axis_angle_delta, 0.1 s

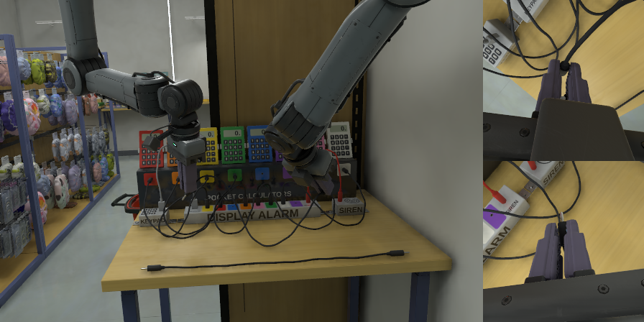R 401 -177 921, 70 10 -71, 15 -99 0, 10. L 175 41 931, 12 19 -98, -8 -98 -20, 10. Base. Camera -306 -734 1185, 62 75 -22, 76 -65 -4

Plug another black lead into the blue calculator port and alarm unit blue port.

right position: 0.1 1.8 1.0; rotation: 0.02 0.02 1.00 7.5; gripper: 0.0
left position: 3.5 0.3 1.2; rotation: -0.04 -0.89 0.45 9.3; gripper: 0.1
base: 0.0 0.0 0.0
